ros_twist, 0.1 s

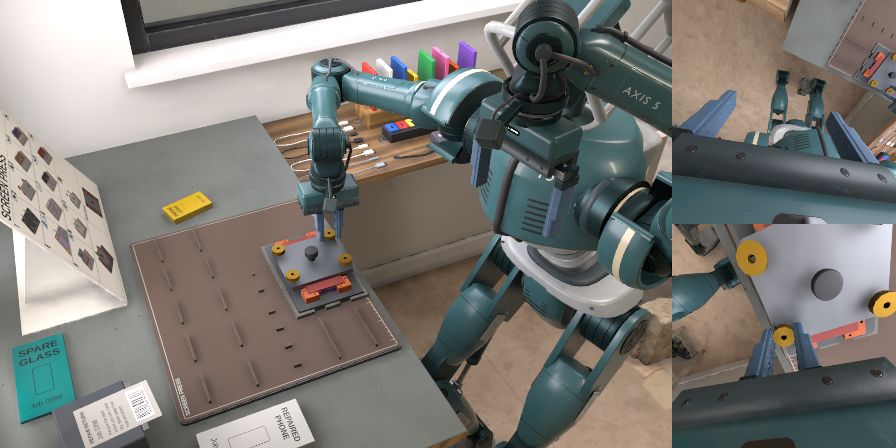R 330 -275 63, 0 0 -100, 96 -29 0, 24. L 347 177 436, 0 0 -100, 0 -100 0, 110. Base. Camera 879 600 936, -42 -65 -64, -83 55 -2

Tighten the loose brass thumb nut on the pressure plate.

right_twist: {linear: {x: 0.000, y: 0.000, z: 0.000}, angular: {x: 0.00, y: 0.00, z: 0.20}}
right_gripper: {position: 0.021}
left_twist: {linear: {x: 0.000, y: 0.000, z: 0.000}, angular: {x: 0.00, y: 0.00, z: 0.00}}
left_gripper: {position: 0.110}
cmd_vel: {linear: {x: 0.000, y: 0.000}, angular: {z: 0.00}}
